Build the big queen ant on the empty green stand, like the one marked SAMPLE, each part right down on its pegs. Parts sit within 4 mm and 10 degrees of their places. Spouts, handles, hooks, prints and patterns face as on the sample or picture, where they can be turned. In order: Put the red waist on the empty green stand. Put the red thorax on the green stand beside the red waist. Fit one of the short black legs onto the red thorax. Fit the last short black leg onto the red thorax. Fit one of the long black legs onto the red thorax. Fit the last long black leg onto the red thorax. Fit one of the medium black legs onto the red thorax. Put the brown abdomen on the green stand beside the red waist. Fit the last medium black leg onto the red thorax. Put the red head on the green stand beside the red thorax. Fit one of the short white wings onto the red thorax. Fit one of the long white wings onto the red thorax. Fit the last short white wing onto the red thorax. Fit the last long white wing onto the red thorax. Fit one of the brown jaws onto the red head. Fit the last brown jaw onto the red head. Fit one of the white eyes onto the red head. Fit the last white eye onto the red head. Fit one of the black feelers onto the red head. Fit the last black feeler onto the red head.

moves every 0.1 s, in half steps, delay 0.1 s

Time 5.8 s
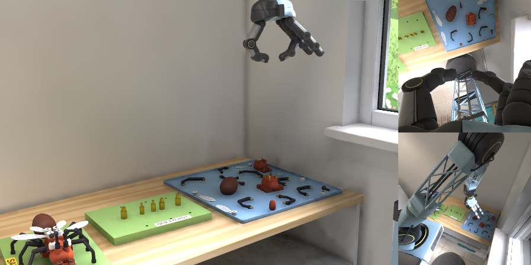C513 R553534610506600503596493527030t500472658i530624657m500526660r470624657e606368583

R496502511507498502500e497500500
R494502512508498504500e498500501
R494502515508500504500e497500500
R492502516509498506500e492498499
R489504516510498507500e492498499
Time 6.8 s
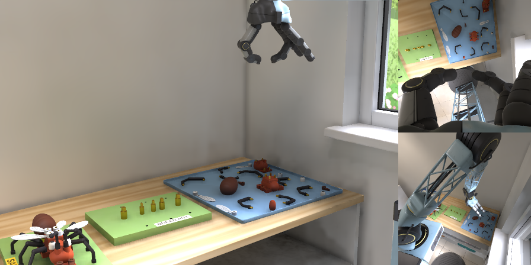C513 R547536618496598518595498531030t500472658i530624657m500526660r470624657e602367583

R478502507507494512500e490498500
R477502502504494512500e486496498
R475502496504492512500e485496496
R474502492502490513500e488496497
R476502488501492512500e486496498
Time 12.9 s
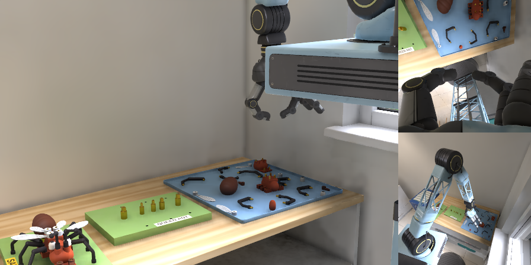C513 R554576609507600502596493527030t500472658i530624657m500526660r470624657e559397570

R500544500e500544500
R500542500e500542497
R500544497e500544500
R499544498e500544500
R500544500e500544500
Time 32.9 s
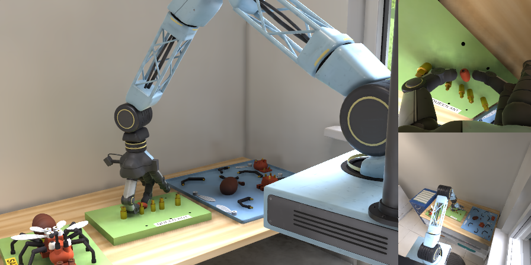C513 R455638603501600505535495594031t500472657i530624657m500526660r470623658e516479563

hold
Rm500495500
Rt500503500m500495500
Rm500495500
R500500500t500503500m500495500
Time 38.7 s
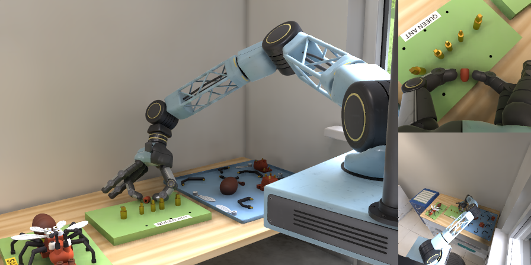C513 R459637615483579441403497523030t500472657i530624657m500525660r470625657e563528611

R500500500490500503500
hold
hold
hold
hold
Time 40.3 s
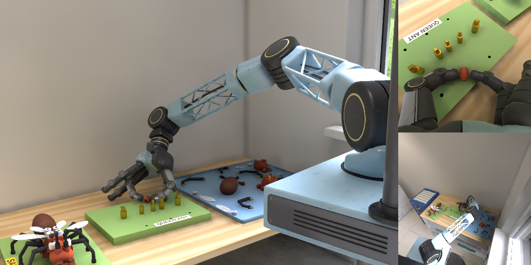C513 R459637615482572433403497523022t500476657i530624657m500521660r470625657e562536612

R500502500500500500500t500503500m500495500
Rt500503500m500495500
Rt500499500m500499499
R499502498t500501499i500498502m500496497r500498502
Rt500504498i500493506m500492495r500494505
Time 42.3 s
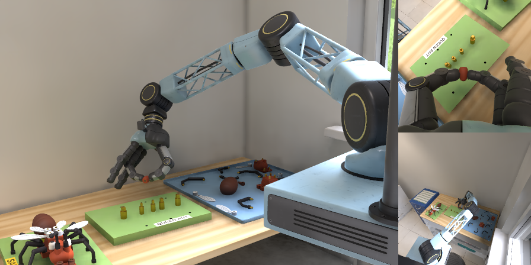C513 R459620613492579439406514531013t500478658i530597676m500515660r470602673e558517607

R496490478524520449500t500506497m500491495r500495502
R498496477528522451500t500507497m500490495
R498498477531522452500i500500501e422458446
R496498475532522453500
R495500476534522455500
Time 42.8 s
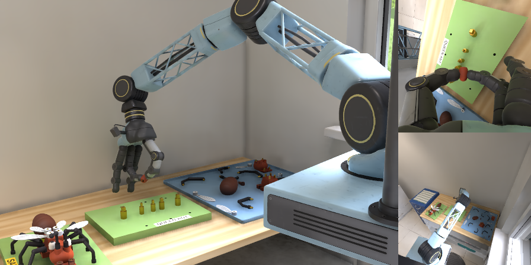C513 R459618608518588456428542555013t500479658i530595676m500515660r470596676e538503595

R495500476535522456500
R495500476536522458500
R495502476537522460500
R498504477540522460500
R498502477543520460500e425514439
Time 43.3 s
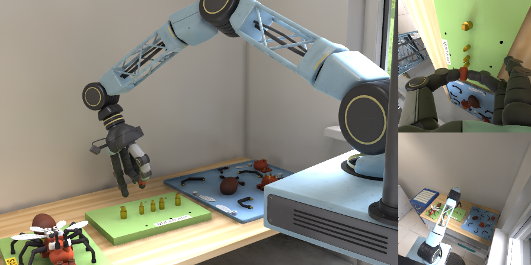C513 R458618603545586476460544580013t500479658i530595677m500515660r470595676e518499580

R498504477544520462500
R496508475544518465500
R498514477543516468500
R496516478541514472500
R498520484535510476500
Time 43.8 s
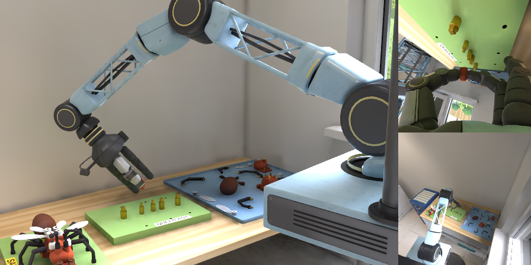C513 R458619597568573495487518597013t500479658i530595677m500515660r470595676e499503565

R499520488527508482500
R500522493516504488500
R502526496508502494500
R502524499503500498500m500491497r500499501
R502518499t500504498i500499500m500495498
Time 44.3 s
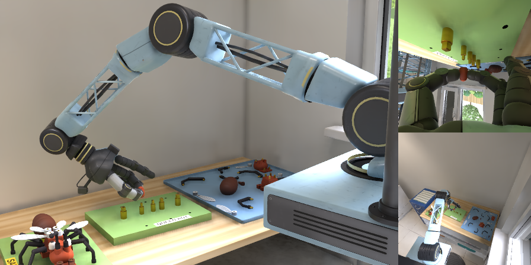C513 R458625595578562504495499600013t500479658i530595677m500515660r470595676e490512557

R500508500i500501499m500495498r500501500
Ri500503498m500495498r500503499
Ri500504498r500504498
Ri500504498
hold
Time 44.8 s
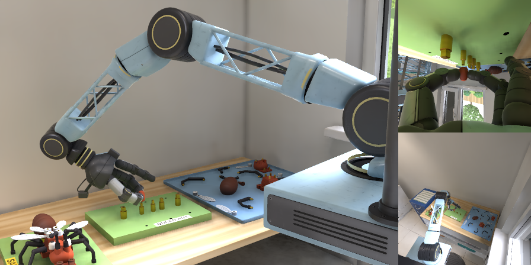C513 R458627595578562505495499600013t500479658i530597675m500515661r470597676e489514557

hold
R499500498504500502500e502496503
R499502496507500502500
R500504497
R502506499i500501500r500501499
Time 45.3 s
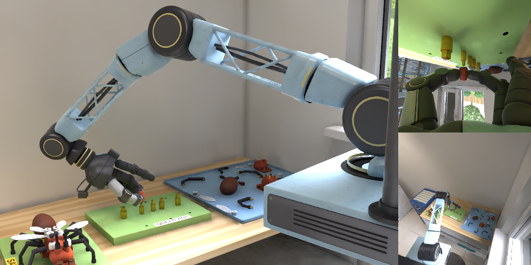C513 R458627594577563507495496600013t500479658i530599674m500515661r470599674e490513557

R501506502
R500504500
R500504500
R500504500
hold
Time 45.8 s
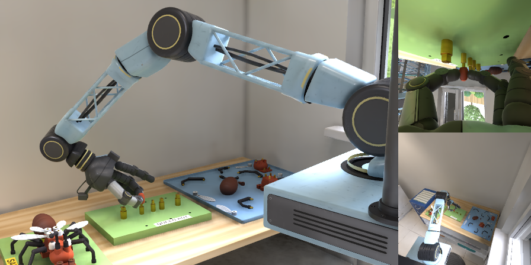C513 R458629594578563507495496600013t500479658i530600674m500515661r470600674e489514557

hold
R500502500501500502500
R502504499
R503504500501504502500
R501504502500510500500i500499500m500494497
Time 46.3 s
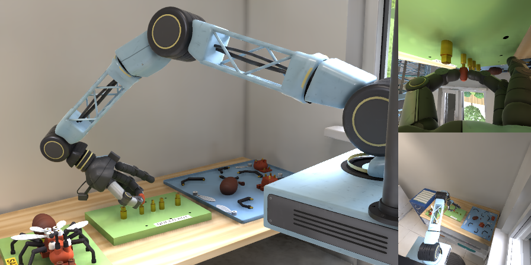C513 R458629594577563507495495600013t500479658i530600674m500515661r470600674e489513557

R501502502500514500500i500498501m500493497r500498501
R501502502500516500500t500505497i500497501m500492496r500497502
R501502502500516500500t500506497i500497501m500491496r500496502
R501502502500514500500t500504498i500497501m500494497r500496502
Ri500498501m500493497
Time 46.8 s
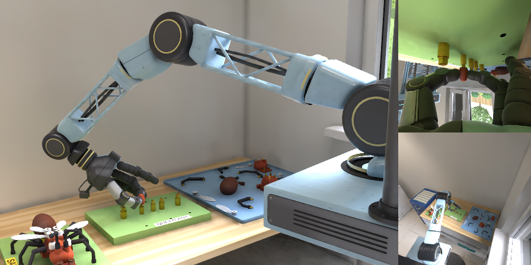C513 R458629594577564497507495600013t500479658i530596675m500515660r470597675e490516559

R502502499500504500500t500505498m500492497
Rt500506497m500491496
Rm500490496
Rt500507497m500489495
hold
Rt500508496m500488494
R500504500499498498500
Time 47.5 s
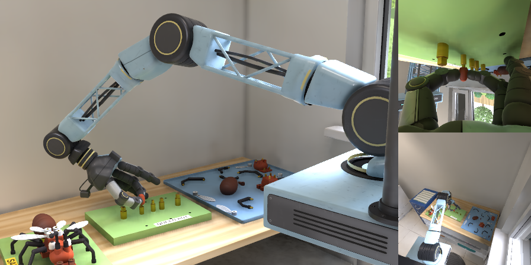C513 R458629594577564495510495599013t500479658i530595676m500515660r470595676e490517560

R500506500499496498500
R500508500499494498500
R500508500500494500500
R500510500
R500510500
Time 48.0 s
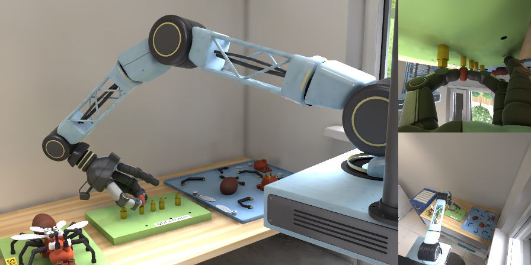C513 R458630594578563497507496600012t500479658i530595676m500515660r470595676e490518560

R500510500
R500508500
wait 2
R500508500t500510495m500486493
R502510499m500485493
R502512499497498500500
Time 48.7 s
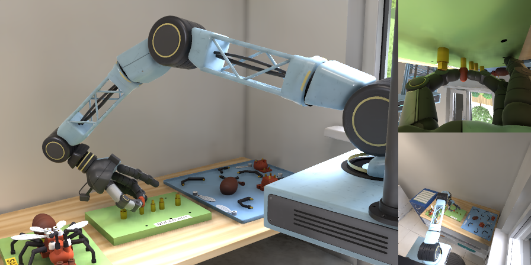C513 R458631594578563498507495600012t500479657i530595676m500515660r470595676e489518559

R502514499i500499500
hold
R498500501500500500500m500484492
R500500500497500500500
hold
hold
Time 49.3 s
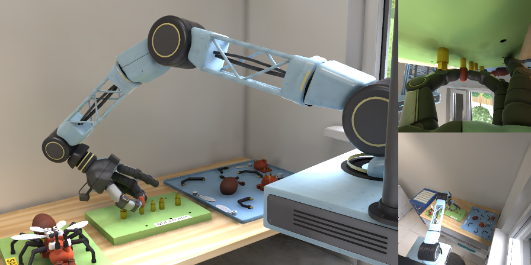C513 R458631594578563498507495600012t500479658i530595676m500514660r470595676e489518559

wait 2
R503502500t500508496m500488493
Rt500503499m500495498
Rt500499500i500499500m500500501
R502500499i500500501m500501500
Rt500499500i500501500
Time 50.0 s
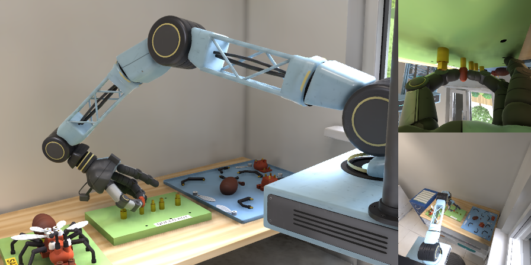C513 R458631594578563498507495600013t500478658i530595676m500515660r470595676e489518559

Rt500499500i500500501m500501500
Rt500497500i500500499m500502500
Rt500493501i500505497m500508500r500508496
Rt500492500i500517490m500511500r500519490
Rt500496500i500519489m500508500r500520488
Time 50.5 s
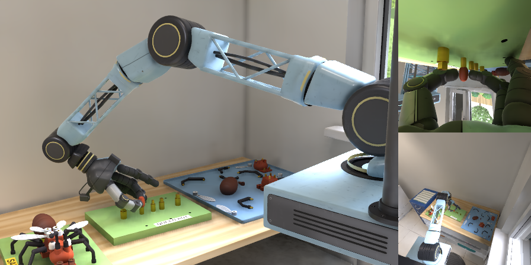C513 R458631594578563498506495600023t500474658i530598674m500520660r470599674e489518559

Rt500500499i500522485m500503500r500516489
Rt500502500i500515489r500511491
Rr500510492
hold
Ri500502499m500499500
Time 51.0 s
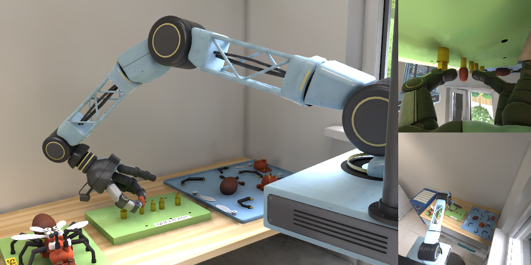C513 R458631594578563498507496600030t500473658i530623658m500526660r470622659e489518559

hold
R500498500r500501499
R501486502
R501474502i500502498
R500466500
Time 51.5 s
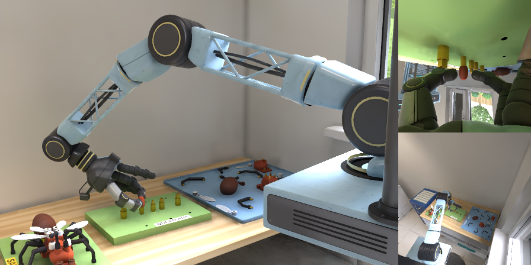C513 R458630594578563498507496600029t500473658i530623659m500525660r470624657e489518559

R500468500
R500480500
hold
R500498500
hold
hold
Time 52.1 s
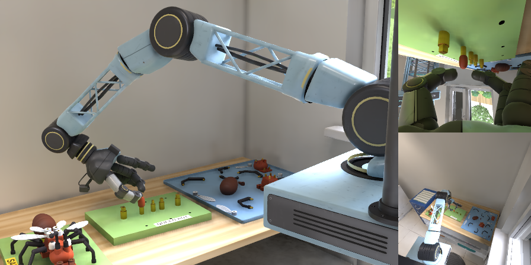C513 R458624594578563498507496600029t500473658i530623659m500525660r470625657e490513559

hold
R510484507501502502500
R525468516505504506500t500499500m500502500
R556468535514510515500t500495500m500505500
R587484553520516520500t500492500m500509500e569406529
R607496567525522524500e581404535
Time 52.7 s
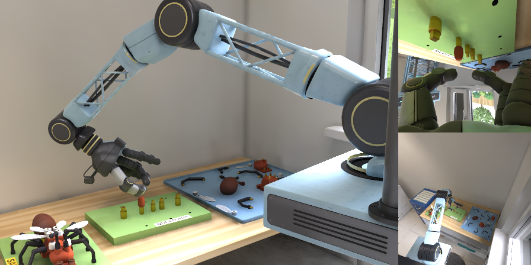C513 R463620597575567498510492599031t500472658i530623659m500526660r470625657e495504560

R613502571525526526500e586408531
R614502569523526528500e586414525
R614504569523526528500e587424523
R615504571522528526500t500499500e587432523
R614504569520528527500e586438521
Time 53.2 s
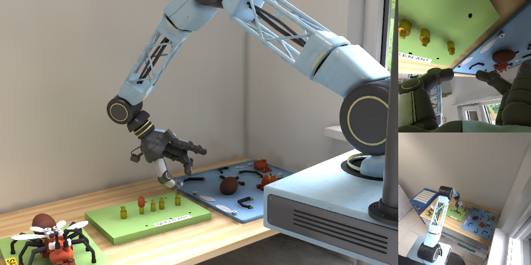C513 R491621615558581499534476591045t500465658i530623659m500534660r470625657e516482567

R613504571519528528500e588446521
R613504571519530528500e588454521
R615504571518530527500e590462523
R614504569516530528500e594468525
R614506569513532528500e597474530
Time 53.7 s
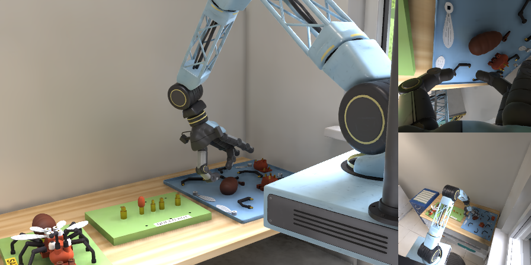C513 R520622633538593502562473574046t500465658i530623659m500534660r470625657e539469572

R614506569512532529500e601482532
R609508566509530526500e600490530
R599506559508526524500e596496528
R575506547506522518500e578500524
R555510534505516514500
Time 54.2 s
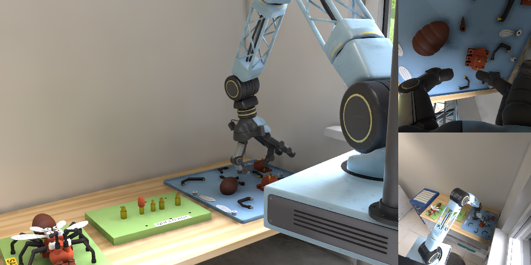C513 R548624649516599503584484552046t500465658i530623659m500534660r470625657e564466580

R534514522503510508500
R524514515502506506500
R513514508
R508514504
hold
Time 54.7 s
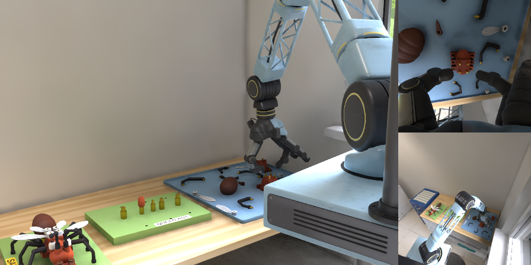C513 R557628655509600504590490543046t500465658i530623659m500534660r470625657e573468584

hold
hold
hold
hold
R500520500
R499540498
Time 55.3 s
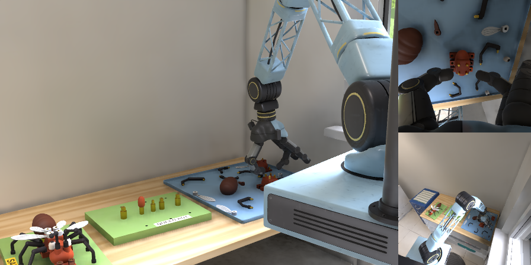C513 R557629655509599505589490544046t500465658i530623659m500534660r470625657e573468584

R499552498
R500544500502500499500
R502524499
hold
hold
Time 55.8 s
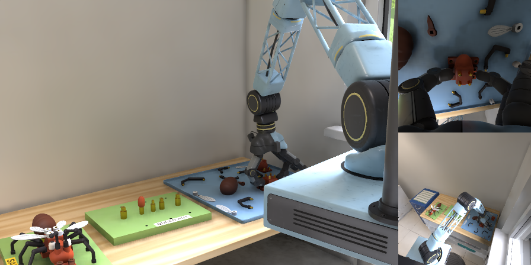C513 R557638655509599505589489544046t500465658i530623659m500534660r470625657e570474589

R500500500i500502498m500498500
Rt500503500m500495500
Rm500495500
Rt500504500m500495500
Rt500506500m500495500
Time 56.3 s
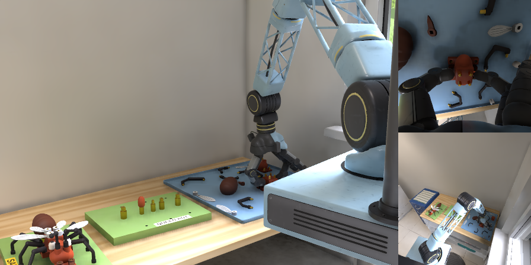C513 R557638655509599505589489543040t500467658i530622659m500530660r470625657e570474589

Rm500495500
Rt500504500m500495500
Rt500501499i500502498m500495498r500499501
Rt500506496i500499501m500487493r500494505
Rt500512494i500495504m500479489r500493506
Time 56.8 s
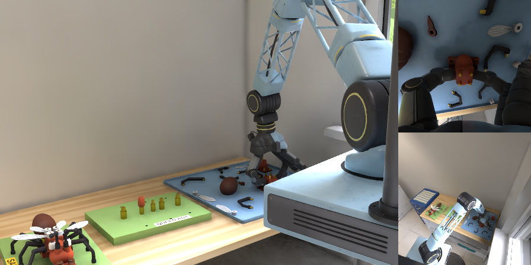C513 R557638655509599505589489543033t500470658i530622660m500526661r470624657e570474589

Rt500514493i500492506m500478488r500492506
Rt500515493i500491507m500478490r500492506
Ri500492506m500479491r500492506
Ri500492505r500492505
Ri500494504r500492505
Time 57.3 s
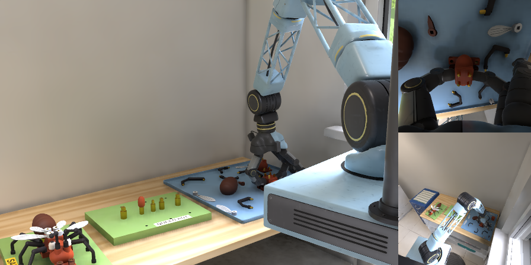C513 R557638655509599505589490544031t500470658i530611668m500524658r470612666e571474589

R500498500i500495503r500492505
R499474498i500494503r500492505
R495448496i500496502r500492505
R484426489500504500500i500496502m500480491r500492504e510454463
R470424480498512501500i500495502
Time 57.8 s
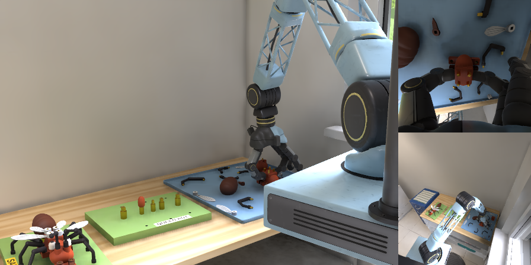C513 R557631655509599505590489543030t500470658i530602673m500523658r470601674e571471586

R440440463500528503500
R411460444500542503500t500515492i500495502r500497501
R390480430498550501500i500496502
R387490429498552501500e421488461
R389498431498554501500e424494462
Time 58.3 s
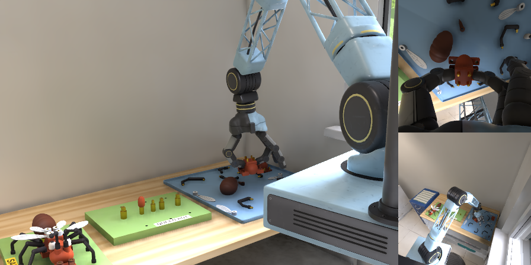C513 R537620642508600502599491513030t500470658i530596676m500524658r470595676e561461575

R390498430498554501500e426498461
R387498429498552501500e424500459
R389498428500552500500e426500458
R390498430500554500500
R390498430498554501500
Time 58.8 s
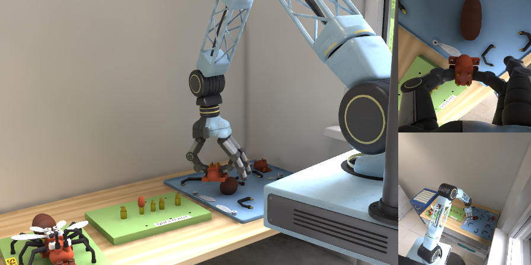C513 R508620624508600498594492466030t500470658i530595676m500524658r470594676e541460564

R387498429497552500500
R394500432499550498500
R414500445499540498500m500480492
R437500459500530500500
R453500470500524500500e454512462
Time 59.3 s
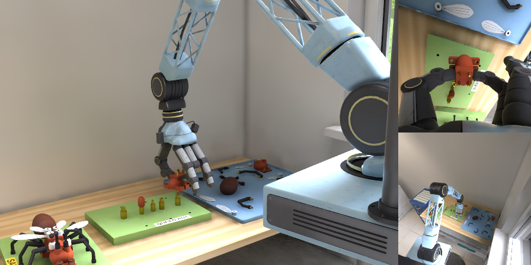C513 R483620608507600494571491431030t500470658i530595677m500524659r470594676e523463552

R454502472497522500500e436518445
R452504469497522500500e425524433
R457506472500520500500e430526433
R467508480502516499500e445524446
R478510487500510500500e461522464
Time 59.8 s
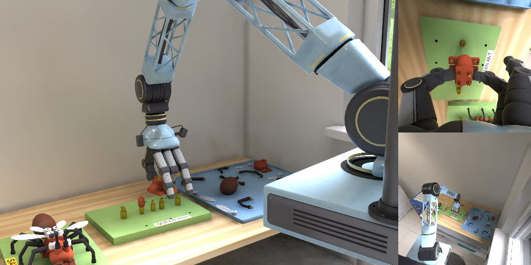C513 R471621601506599492556490418030t500470658i530595677m500523659r470594676e508467539

R488512494e474518479
R498512497500502500500e482514489
hold
hold
hold
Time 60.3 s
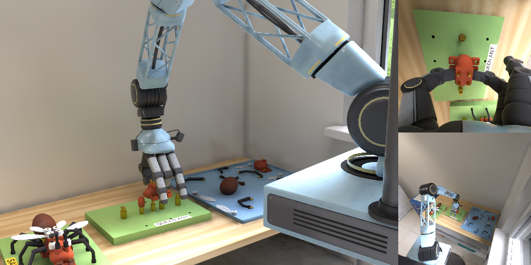C513 R469623600506599491553490416030t500470658i530595677m500523659r470594676e501471533

hold
Rt500516491m500481492
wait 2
R500500500503500500500
R498502501510500507500e495494476
R498506501516500511500e491492464
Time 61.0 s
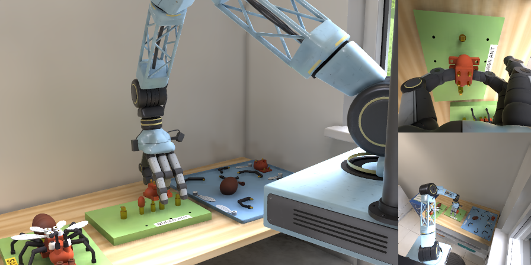C513 R469623600505600493553491416030t500470658i530595677m500524659r470594676e501471533

R500508500
R501510502e489508486
R500512503502500499500
R499512498
R502510499e490508497
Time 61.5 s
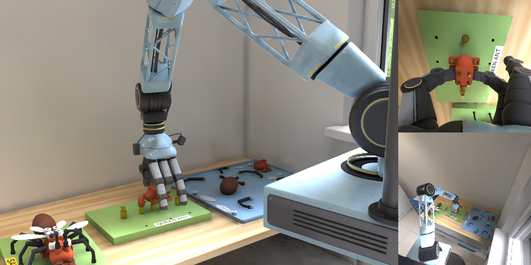C513 R468626600501600499553499415030t500471658i530595677m500524659r470594676e498472528

R503514500e489512498
R500518500e487514500
R500520500e488516501
R500518500e487516500
R502518499e489514498
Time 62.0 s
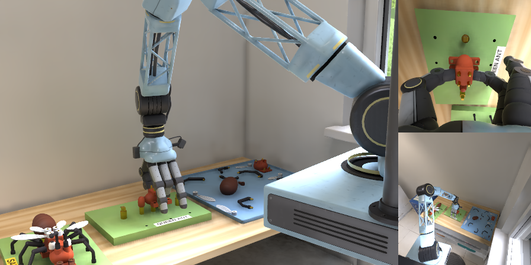C513 R469628600501600500553499415030t500471658i530595677m500524659r470594676e496474527

R502514499e490512500
R502514499e494510502
Rm500480494e495508504
R502514499
Rt500514493m500482495
R502512499t500506497m500491498
R502508499t500499500m500499500e491510494
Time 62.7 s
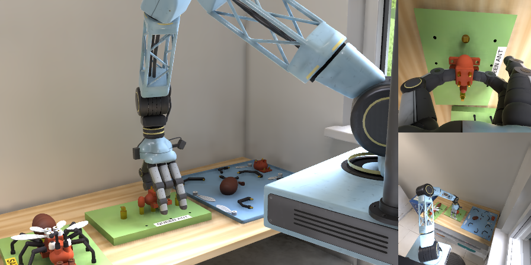C513 R468629600501600500553499415030t500471657i530595677m500525658r470594676e495475526

R502506499m500500501e489512488
R500504500t500499500e488512487
R500500500t500499500m500501500e491506492
R500498500t500498500m500501499e496500495
R500484500t500494501i500506497m500506500r500506497e504492495
